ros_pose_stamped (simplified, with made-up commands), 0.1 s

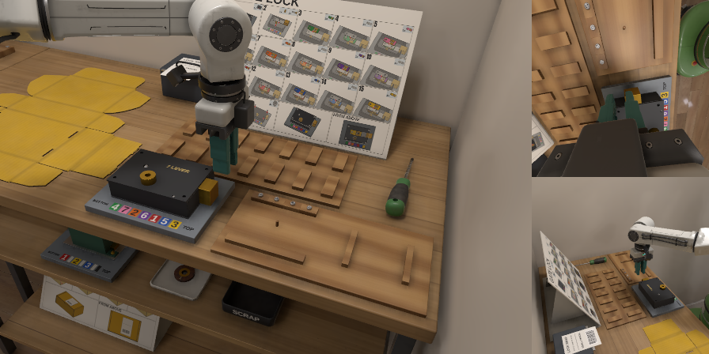R 689 0 943, 0 -2 -100, -100 -7 0, 19. Base. Camera 155 -299 1368, 74 31 -60, 41 -91 4
pose: {position: {x: 0.6889, y: 0.0000, z: 0.9431}, orientation: {x: 0.731, y: -0.682, z: 0.005, w: 0.007}}
gripper: {position: 0.0187}
base: {forward: 0.0000, left: 0.0000, turn_left: 0.000}

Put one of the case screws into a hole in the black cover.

pose: {position: {x: 0.7123, y: -0.0415, z: 0.9347}, orientation: {x: 0.731, y: -0.682, z: 0.003, w: 0.004}}
